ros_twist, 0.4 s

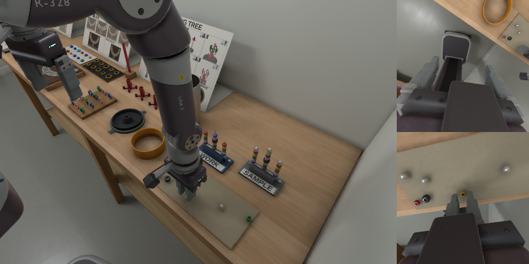R 348 -361 40, 0 0 -100, -34 -94 0, 19. L 346 -53 293, 0 0 -100, 0 -100 0, 94. Base. Camera 50 -518 592, 66 27 -70, 37 -93 -1

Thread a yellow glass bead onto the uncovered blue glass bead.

right_twist: {linear: {x: 0.000, y: -0.002, z: -0.043}, angular: {x: 0.00, y: 0.00, z: 0.00}}
right_gripper: {position: 0.019}
left_twist: {linear: {x: 0.001, y: -0.001, z: 0.000}, angular: {x: 0.00, y: 0.00, z: 0.00}}
left_gripper: {position: 0.094}
cmd_vel: {linear: {x: 0.000, y: 0.000}, angular: {z: 0.000}}
